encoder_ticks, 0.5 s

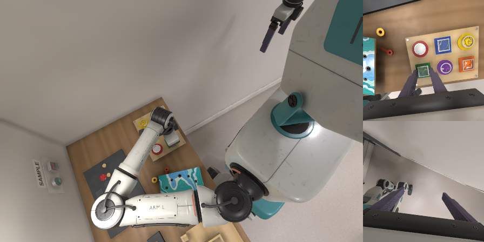R joints 15 108 7 119 -64 100 -150, 308 -404 224, 0 0 -100, 0 -100 0, 128. L joints 88 52 -94 125 -94 86 -34, 366 196 33, 0 0 -100, 96 -28 0, 40. Torso joints 318. Base. Camera 122 301 835, 32 -24 -92, -71 -70 -6
2214,3274,2129,3401,1321,3187,342,128,3053,2645,975,3465,976,3024,1660,40,318,0,0,2048

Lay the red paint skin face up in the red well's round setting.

2213,3274,2130,3401,1322,3187,342,128,3117,2702,999,3448,1052,3068,1530,40,317,0,0,2048
